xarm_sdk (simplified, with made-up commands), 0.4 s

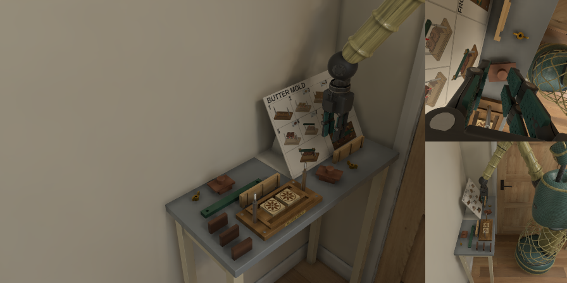R 631 -282 162, 0 0 -100, -96 27 0, 29. Camera 301 778 805, 53 -66 -53, -80 -59 -6
arm.set_servo_cartesian([631.1, -282.4, 162.1, -179.9, -0.2, -105.9])
arm.set_gripper_position(221)

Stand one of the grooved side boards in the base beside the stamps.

arm.set_servo_cartesian([612.6, -379.9, 125.7, -179.8, -0.6, -105.9])
